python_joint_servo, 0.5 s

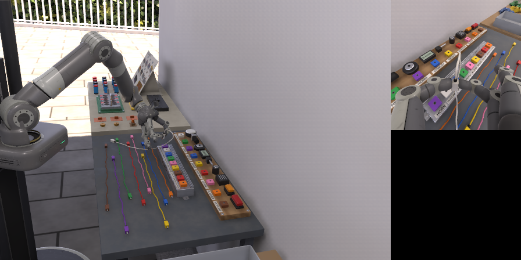R joints -48 50 24 96 125 -88 76, 499 440 136, 74 -32 -60, -39 -92 0, 9, tips 0 -19 157, 30 95 177, 0 13 160, -30 94 177. Torso joints 772. Base. Camera 910 -1108 863, -15 91 -39, 98 19 6
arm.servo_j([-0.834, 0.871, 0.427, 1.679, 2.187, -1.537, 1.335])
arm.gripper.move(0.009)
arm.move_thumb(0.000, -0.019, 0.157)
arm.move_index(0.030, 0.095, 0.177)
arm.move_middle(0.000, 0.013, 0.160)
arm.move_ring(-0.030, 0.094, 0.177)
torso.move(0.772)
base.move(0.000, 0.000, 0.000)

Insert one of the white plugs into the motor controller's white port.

arm.servo_j([-0.879, 1.028, 0.379, 1.489, 2.218, -1.620, 1.374])
arm.gripper.move(0.000)
arm.move_thumb(0.000, -0.015, 0.155)
arm.move_index(0.030, 0.094, 0.177)
arm.move_middle(0.000, 0.006, 0.156)
